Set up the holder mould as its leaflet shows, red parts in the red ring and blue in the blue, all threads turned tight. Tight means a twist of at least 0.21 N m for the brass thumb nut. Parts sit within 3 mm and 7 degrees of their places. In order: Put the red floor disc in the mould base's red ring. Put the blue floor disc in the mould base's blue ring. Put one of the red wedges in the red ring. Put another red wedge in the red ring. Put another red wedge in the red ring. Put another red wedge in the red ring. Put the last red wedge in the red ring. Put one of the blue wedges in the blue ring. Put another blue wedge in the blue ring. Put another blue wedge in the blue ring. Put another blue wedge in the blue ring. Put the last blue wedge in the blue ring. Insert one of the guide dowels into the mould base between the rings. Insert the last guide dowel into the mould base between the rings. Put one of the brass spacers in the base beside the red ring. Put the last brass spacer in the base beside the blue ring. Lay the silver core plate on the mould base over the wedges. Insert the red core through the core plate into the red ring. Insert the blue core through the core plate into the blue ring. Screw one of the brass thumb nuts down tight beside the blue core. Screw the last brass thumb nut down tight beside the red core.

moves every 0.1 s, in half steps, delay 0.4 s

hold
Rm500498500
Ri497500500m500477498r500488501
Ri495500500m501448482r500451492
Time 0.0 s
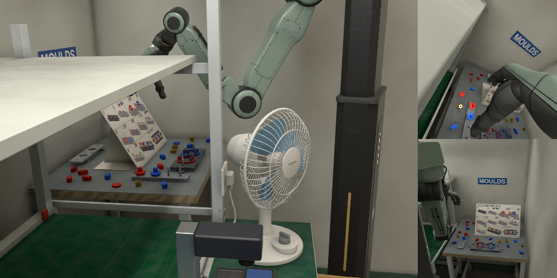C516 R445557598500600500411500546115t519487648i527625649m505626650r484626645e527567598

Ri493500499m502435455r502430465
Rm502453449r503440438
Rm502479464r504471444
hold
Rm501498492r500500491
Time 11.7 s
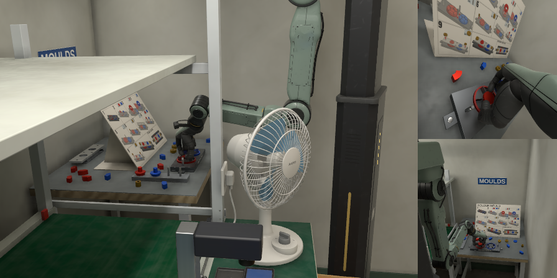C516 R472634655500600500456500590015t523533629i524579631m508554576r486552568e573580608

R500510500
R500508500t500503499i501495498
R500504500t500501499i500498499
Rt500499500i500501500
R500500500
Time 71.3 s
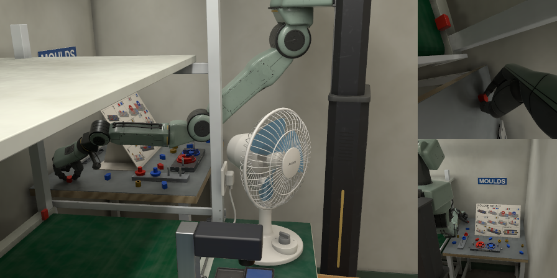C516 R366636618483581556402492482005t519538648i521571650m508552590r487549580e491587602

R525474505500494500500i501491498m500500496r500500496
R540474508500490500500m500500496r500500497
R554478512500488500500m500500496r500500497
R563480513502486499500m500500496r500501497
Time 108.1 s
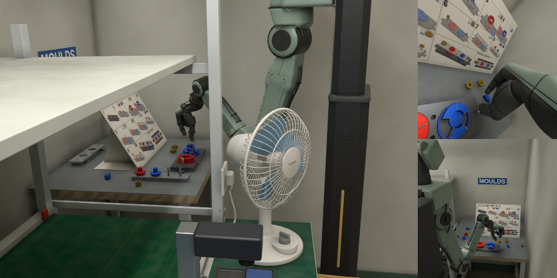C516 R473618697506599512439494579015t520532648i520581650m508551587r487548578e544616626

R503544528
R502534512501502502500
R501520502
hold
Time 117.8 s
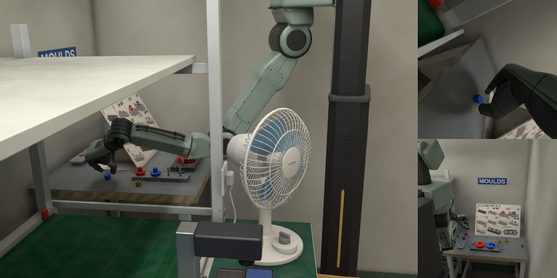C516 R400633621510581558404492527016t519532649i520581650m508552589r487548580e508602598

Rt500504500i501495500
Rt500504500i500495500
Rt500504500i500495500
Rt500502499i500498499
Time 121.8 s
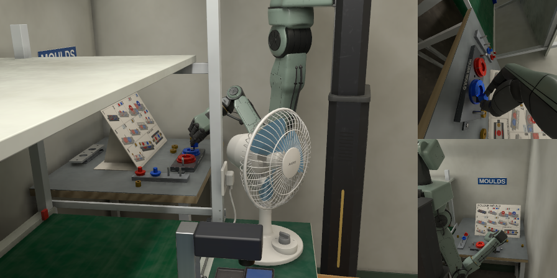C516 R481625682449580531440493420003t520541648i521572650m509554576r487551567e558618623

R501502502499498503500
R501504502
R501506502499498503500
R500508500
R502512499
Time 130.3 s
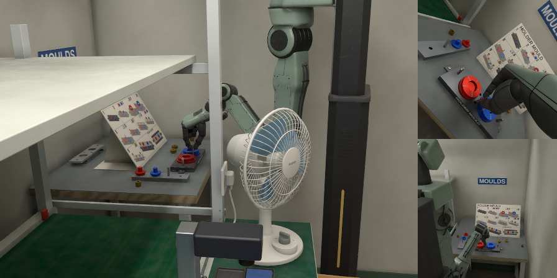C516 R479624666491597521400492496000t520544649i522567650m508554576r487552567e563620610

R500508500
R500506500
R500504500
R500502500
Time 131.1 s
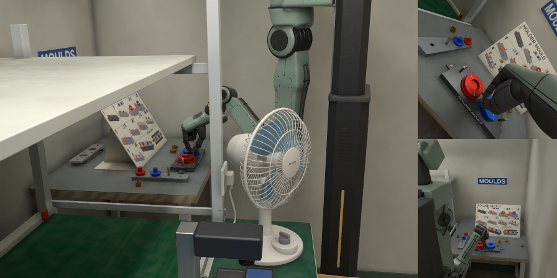C516 R479627665492597522400492496000t520544649i522567650m508554576r487552567e565620609

R500504500
R500508500
R500510500
R500510500t501505498i501495498
R500506500t500502500i500498500
R500502500t500499500i500501500
hold
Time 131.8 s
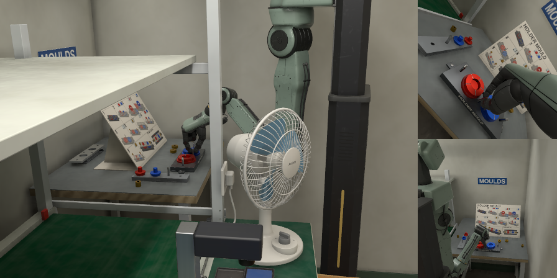C516 R479628665492597522400492496000t520544649i522567650m508554576r487552567e566620608

Rt500499500i500501500
Rt500499500i500501500
Rt500497500i499503500
Rt500496500i499504500
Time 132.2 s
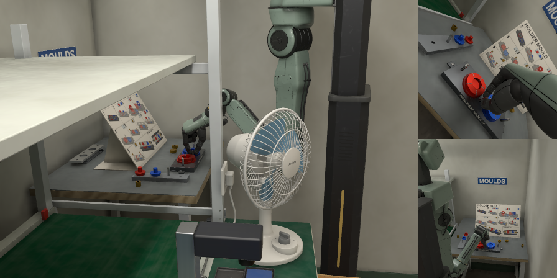C516 R479629665492597522400492496000t519543649i522568650m508554576r487552567e566620608

Rt500497500m500500502r500499503
Ri500503500m500496505r500498506
Rm500500507r500499506
Ri500501500m500500505r500499507
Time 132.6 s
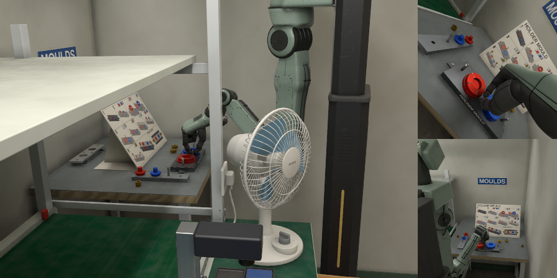C516 R479629665492597522400492496003t519540649i521571650m508554576r487552567e566620608

Rm499503506r500499506
Rm499500507r500498505
R500498500m500498505
R500488500m500499503
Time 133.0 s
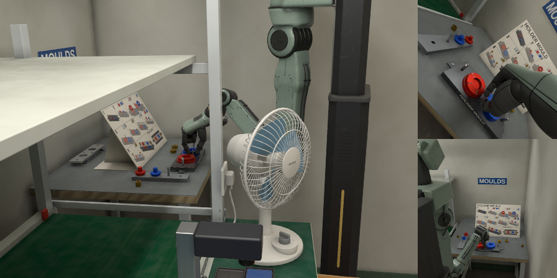C516 R479629665492597522400492496005t519539649i521573650m508553582r487550574e566620608

R499478498t500498500i499501500m500500501r500500501
R496472495500498500500t500497500i499503500
R491468486502496499500
R481470466504488499500
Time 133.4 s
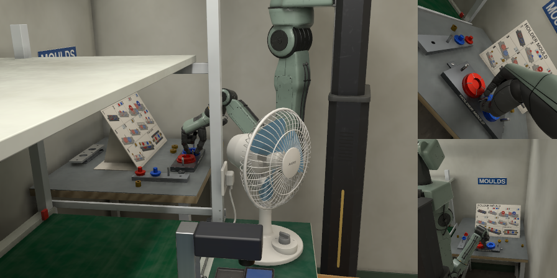C516 R479628665492597522400492496005t519539649i521574650m508552589r487548579e566620608

R470474447504482501500
R460482429507476502500
R452488417509472503500
R450494411509470503500
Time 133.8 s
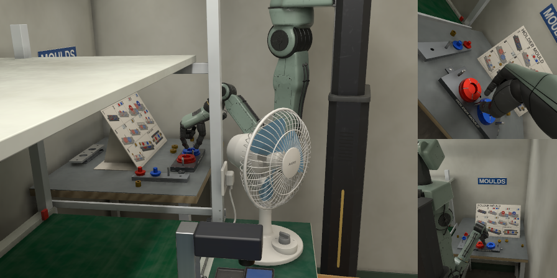C516 R477621662491597523401493492009t519536649i521576650m508552589r487548580e563620611

R453500408510470505500
R460510404509472508500
R468516403509472508500
R480520414506474506500
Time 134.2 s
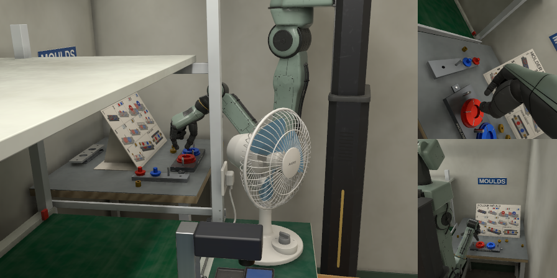C516 R467618644485595527404493472009t519536649i521576650m508553589r487548580e561620611

R492522429504480505500
R497520451501486504500
R500516468501490504500
R501508485
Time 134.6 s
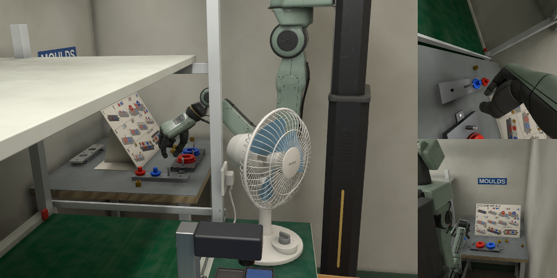C516 R459621624475592530413492452009t519536649i521576650m508553589r487549580e565620608

R501504496
hold
hold
hold
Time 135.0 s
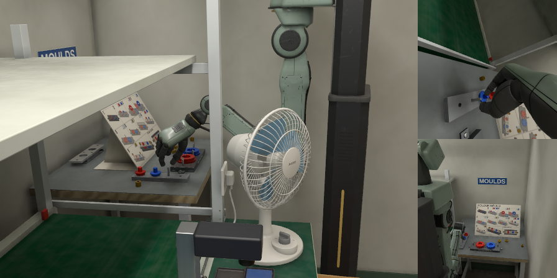C516 R459624616471591530417491446009t519536649i521576650m508553589r487549580e570620608

R500508500498500501500
R500518500t500503500i500498500
R501524502t500506500i500495500
R499522503i500495500
R500514500t500505500i501494500
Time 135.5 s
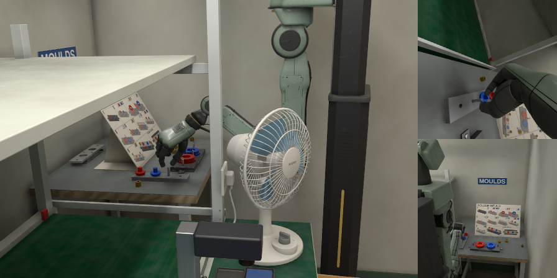C516 R459625616470591529417490446009t519536649i521576650m508553589r487549580e570620608

Rt500505500i501494500
Ri501494500
Rt500505500i501494500
Rt500503499i500496499
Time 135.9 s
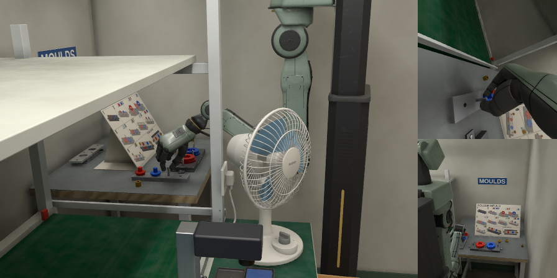C516 R458629616470591529417490446002t519541649i521572650m508552589r487549580e573620607

Rt501507497i501493497m500500497r500500497
Rt501508497i501492497m500500496r500500496
Rt502510497i502491497
R500498500m500500496r500500497
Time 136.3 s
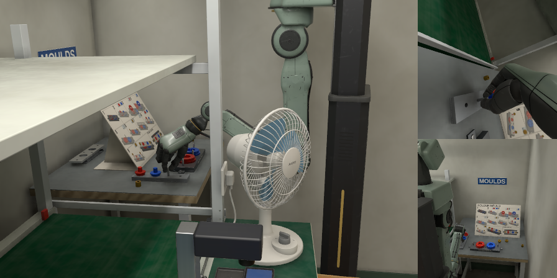C516 R459629616470591529417490446000t519544649i522567651m508552589r487549580e573620607

R500488500m500500496r500500497
R501480502i501491497r500500497
R499480504m500500496r500500497
R500484506500504500500r500501497
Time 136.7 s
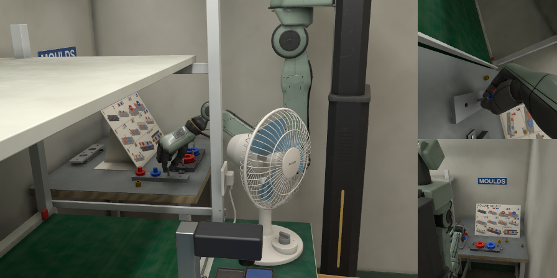C516 R459630616470591529417490446000t519545648i522567651m508553585r487549576e573620607

R502484518500510500500m500500496r500501497
R505480534500514500500
R505476555500520500500m500501497r500501497
R505474574500526500500
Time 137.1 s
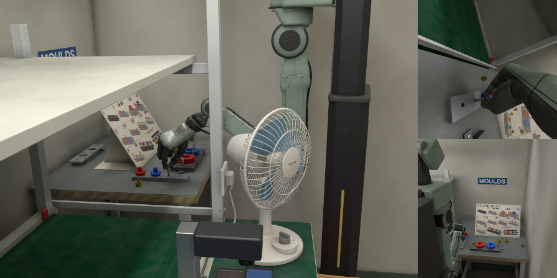C516 R459626617470591529417490446000t519545649i522567651m508553581r487549573e571620607

R508474588500526500500
R508474596500526500500r500502499
R511476597500528500500
R514480594503530501500
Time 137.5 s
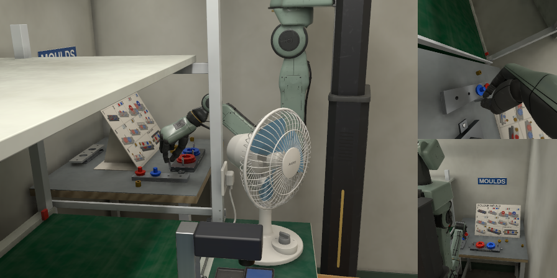C516 R460621626474591532410489457000t519545649i522567651m508553577r487550569e567620608

R519486584503536501500
R522490575502542499500
R524498560502542499500
R521512544502540499500
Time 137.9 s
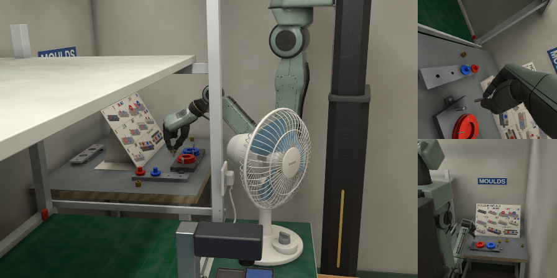C516 R462616648481591536403489477000t519545649i522567651m508554576r487552567e561620610

R518528528502532499500
R512536517502520499500
R507536508502512499500
R503532503
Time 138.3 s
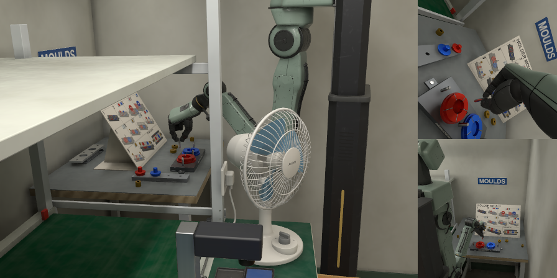C516 R468615663492591540401488507000t519545649i522567651m508554576r487552567e561620611

R500520500
hold
hold
R500498500
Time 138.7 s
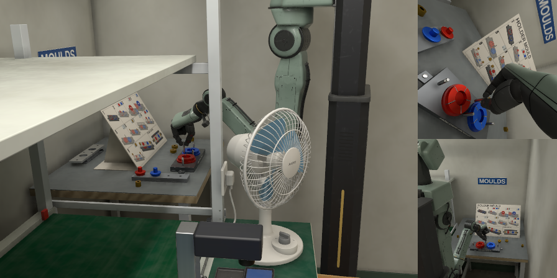C516 R470622666498591541403489521000t519545649i522567651m508554576r487552567e565620608

hold
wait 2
R502502499499500504500
R502504499500500506500
R502506499
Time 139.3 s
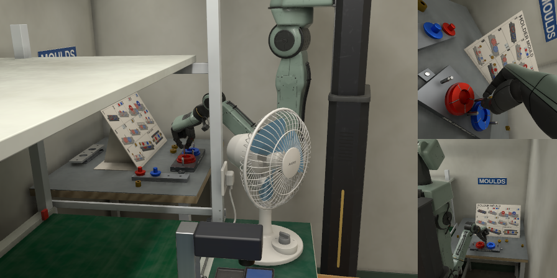C516 R470624667498591542403489520000t519545649i522567651m508554576r487552567e566620608

R500508500501500502500
R500510500
R500508500
R500506500
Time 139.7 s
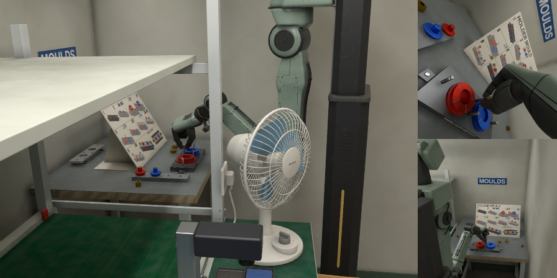C516 R470624666496591542403486520000t519545649i522567651m508554576r487552567e568620607

R500506500
hold
hold
hold
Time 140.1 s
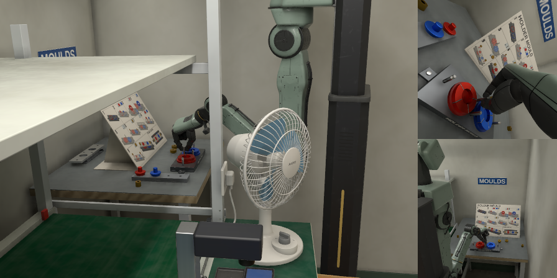C516 R470626667495591542403486520000t519545649i522567651m508554576r487552567e569620606

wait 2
R500504500
R500508500
R500510500
R500510500t502506498i501493498
Rt501502499i500498499
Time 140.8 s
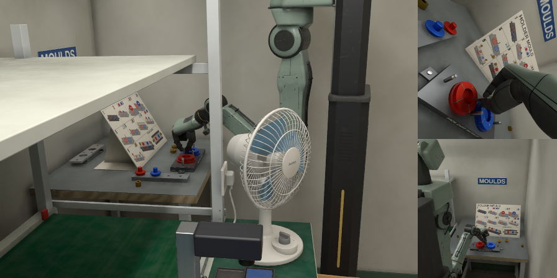C516 R470627667495591542403486520000t519545649i522567651m508554576r487552567e570620606

Rt500499500i500501500
hold
Rt500499500i500501500
Ri500501500
